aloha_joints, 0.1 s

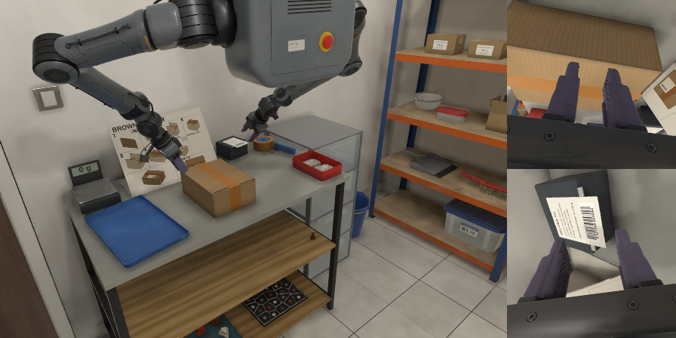R joints 42 45 -84 92 -9 -39 -6, 550 -201 138, 63 13 -76, -75 -15 -65, 50. L joints 72 61 -119 113 -32 -6 44, 341 216 167, 3 -42 -91, 100 7 0, 28. Torso joints 669. Base. Camera -770 594 714, 76 -47 -44, -54 -84 -3
[1.262, 1.064, -2.069, 1.965, -0.556, -0.109, 0.775, 0.30, 0.736, 0.792, -1.463, 1.599, -0.164, -0.677, -0.108, 0.53, 0.669, 0.000, 0.000, 0.000]

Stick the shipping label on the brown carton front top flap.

[1.262, 1.065, -2.069, 1.965, -0.557, -0.108, 0.775, 0.30, 0.732, 0.720, -1.472, 1.469, -0.140, -0.616, -0.136, 0.41, 0.669, 0.000, 0.000, 0.000]
